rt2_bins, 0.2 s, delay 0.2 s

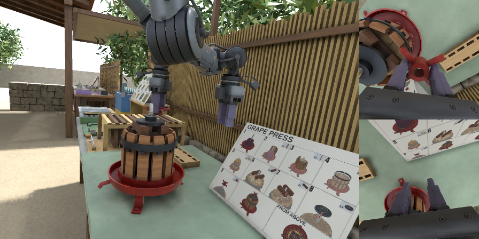R 421 -110 279, 0 0 -100, -14 -99 0, 34. L 274 127 283, 0 0 -100, 76 65 0, 44. Base. Camera -52 -630 396, 49 86 -18, 87 -48 9

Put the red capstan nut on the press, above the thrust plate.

0 128 128 128 128 128 128 162 111 103 149 129 127 67 169 128 128 128
